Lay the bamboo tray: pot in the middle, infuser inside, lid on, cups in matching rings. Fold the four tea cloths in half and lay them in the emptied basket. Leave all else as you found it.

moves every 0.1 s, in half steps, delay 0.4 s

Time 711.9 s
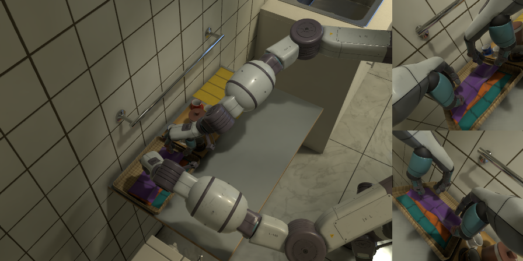C551 R474799462485599504404484523034t521531653i530585654m506586654e592720529 L453797435490599513559516421034t521469653i530414654m506414654e570770358

R545436528500506498500 L535440519498492498500
R551450543500506498500 L541452532499494496500
R551470559499506496500 L544470548499496496500
R549486570 L543486558498496498500
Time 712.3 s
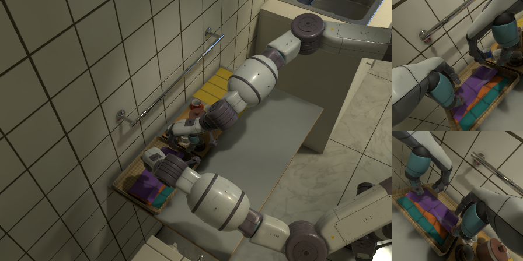C551 R478792463485599503405485527034t521531653i530585654m506586654e593716533 L456790435491599511561515422034t521469653i530414654m506414654e570769356

R548496576499504496500 L542496565
R550498576499504496500 L542496565500498498500
R551498573499504496500 L542496565500498498500
R549498574499504496500 L544496564500498498500
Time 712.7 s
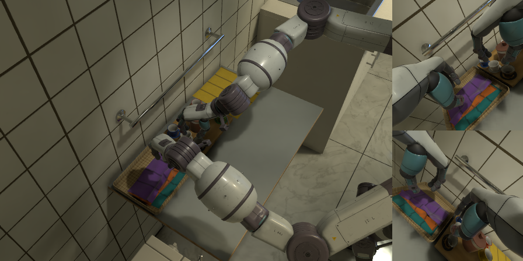C551 R489782474486599504406486531034t521531653i530585654m506586654e598708545 L464781443492599510565513425034t521469653i530414654m506414654e570768354

R549498574 L544496564498498498500
R549496574500504498500 L542496565498496500500
R549498574500504498500 L542496566
R547498574499504496500e555488555 L544496564500498498500e495506531
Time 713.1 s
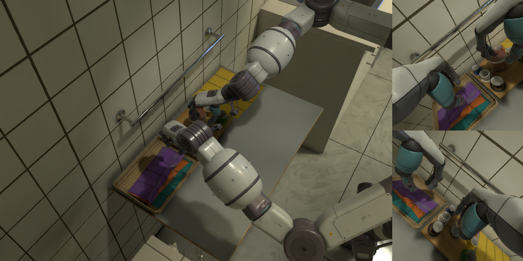C551 R499782490488599504406487533034t521531653i530585654m506586654e608706560 L473780457492599509566512426034t521469653i530414654m506414654e570771359

R547498574499504496500e556488552 L544498566500498498500
R547498574e558492550 L542498566
R547502574500502498500e565496553 L543500570498498498500
R546502576e566498551 L541500573
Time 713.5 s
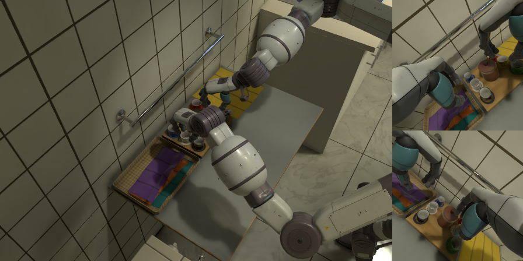C551 R510781506489599504407488535034t521531653i530585654m506586654e619705574 L483779471492599508568511428034t521469653i530414654m506414654e570773366

R542502577497502496500e565496545 L542502577498500498500
R540502579 L542500577
R542504577 L542500577
R546508576499500496500 L544506576498500498500
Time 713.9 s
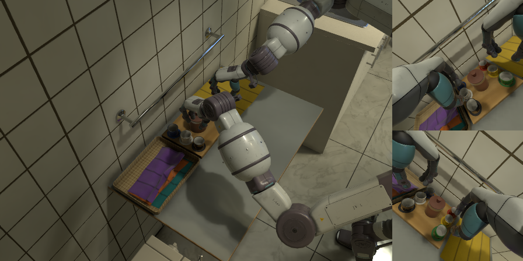C551 R520781522490599504408489537034t521531653i530585654m506586654e632703586 L492779486494600507570510429034t521469653i530414654m506414654e569775374

R542502577 L542502577
R542502579 L542502577500498498500
R542504579500502498500e567496528 L542504577
R542502577 L542500577498500498500
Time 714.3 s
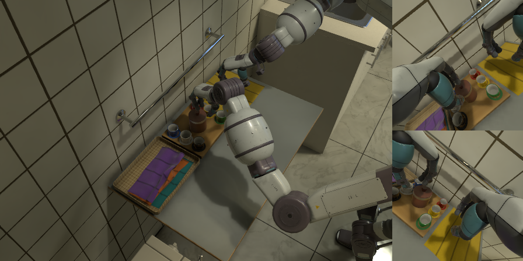C551 R529782538492600503408491538034t521531653i530585654m506586654e647704595 L501780503494600506570508429034t521469653i530414654m506414654e568776386

R542502577499500496500 L542500577
R542504577 L540502577e505490560
R538516575497502496500 L538516575498498498500
R527528573 L529526573
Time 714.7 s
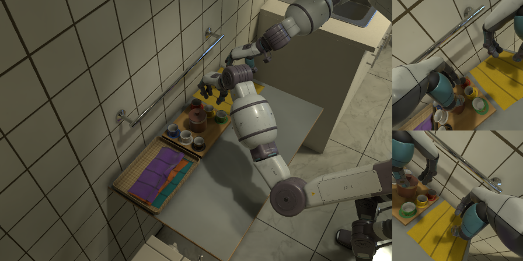C551 R538782555493600503408493539034t521531653i530585654m506586654e661704603 L510780519496600505571507429034t521469653i530414654m506414654e569777400

R509550559497500496500 L511550559498500498500
R490568542499500496500e488518498 L492570542498500498500
R480576527499500496500e473520494 L480576527498500498500
R477570520499500496500e469520493 L479572519498500498500
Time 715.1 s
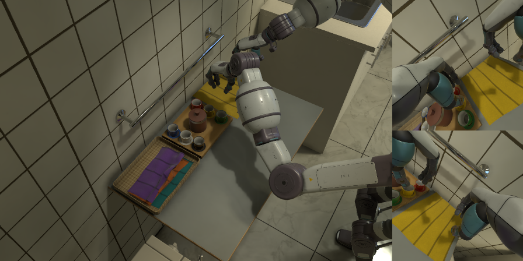C551 R546784572495600502408495539034t521531653i530585654m506586654e675704607 L518782536497600503571504430034t521469653i530414654m506414654e570775413

R480558515 L482558515500500498500
R488546512500500498500 L488548512
R491530509 L491532507500500500500
R495520505 L495522505
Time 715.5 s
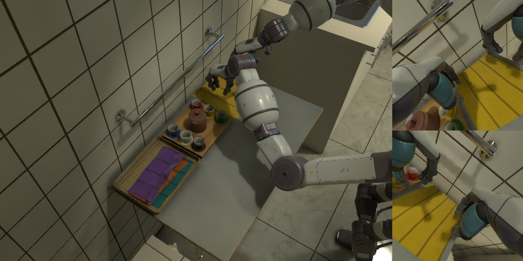C551 R544799580498600500408498539034t521531653i530585654m506586654e675709607 L516796544499600501571501430034t521469653i530414654m506414654e573777422

R496510501
L500502500
hold
hold
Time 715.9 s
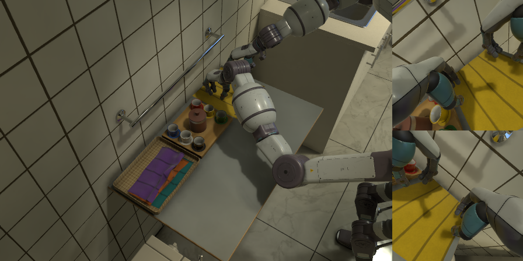C551 R542808583500600500408500539034t521531653i530585654m506586654e670712606 L514805547500600500571500430034t521469653i530414654m506414654e575778425

R500504502 L500504500
R500508502500502500500 L502510500
R502514500 L504518501500498500500
R502518500500502500500 L504520501
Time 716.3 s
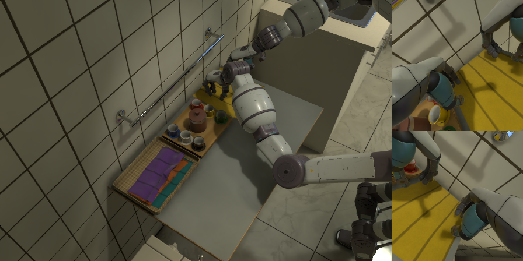C551 R541808583500600500408500539034t521531653i530585654m506586654e669713606 L513806547500600500571500430034t521469653i530414654m506414654e575779425

R502520500 L504522499
R500520500 L502522500
R500518500 L500520500
R500514502 L500516500
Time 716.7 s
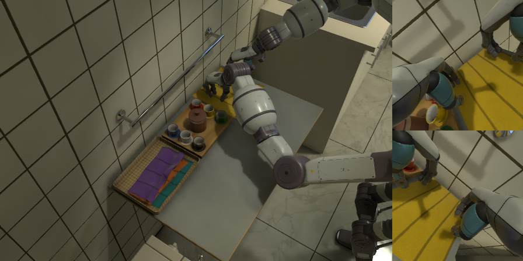C551 R542811583500600500408500540034t521531653i530585654m506586654e669714606 L514809547500600500572500430034t521469653i530414654m506414654e576780425

R500510502 L502512500
R500506500 L502508500e499498496
hold
R500500500
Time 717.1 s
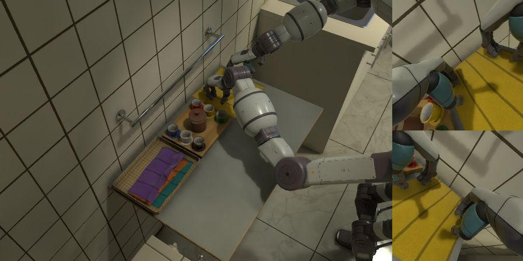C551 R542815583500600500409500540034t521531653i530585654m506586654e669716605 L514813547500600500572500430034t521469653i530414654m506414654e577782425

L500502500
hold
R500500500
R500504500 L500504500
